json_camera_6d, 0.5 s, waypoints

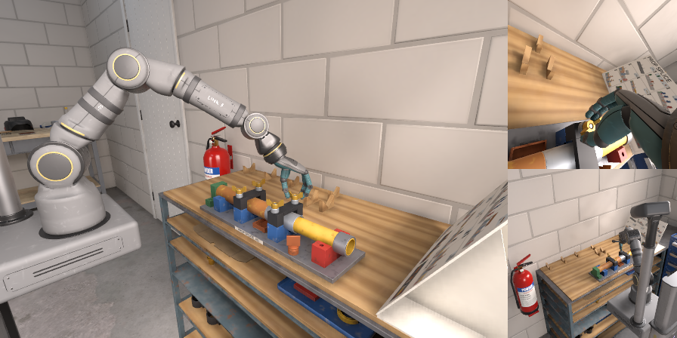R 112 68 746, 2 96 29, 100 0 -9, 24, tips 6 20 104, 18 55 105, 5 59 106. Base. Camera 411, -4 -96 -28
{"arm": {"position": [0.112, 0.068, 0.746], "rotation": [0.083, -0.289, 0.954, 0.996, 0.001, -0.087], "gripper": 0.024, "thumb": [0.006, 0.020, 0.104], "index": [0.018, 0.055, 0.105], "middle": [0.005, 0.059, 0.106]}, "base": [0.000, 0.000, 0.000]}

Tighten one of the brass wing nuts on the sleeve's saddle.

{"arm": {"position": [0.116, 0.067, 0.745], "rotation": [0.539, -0.254, 0.803, 0.842, 0.118, -0.527], "gripper": 0.009, "thumb": [0.017, 0.027, 0.104], "index": [0.018, 0.053, 0.105], "middle": [0.003, 0.056, 0.106]}, "base": [0.000, 0.000, 0.000]}
